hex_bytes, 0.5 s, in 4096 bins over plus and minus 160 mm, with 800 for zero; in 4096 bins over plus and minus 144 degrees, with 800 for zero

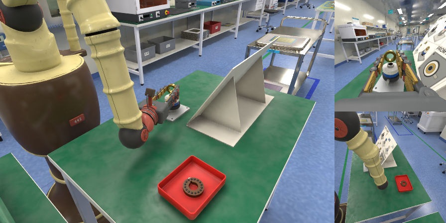R 0 379 720, 39 -1 92, 92 1 -39, 38. Camera 486, -2 55 84, 100 3 0

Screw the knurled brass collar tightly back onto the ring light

7887FD7F47FD8017FDCBF
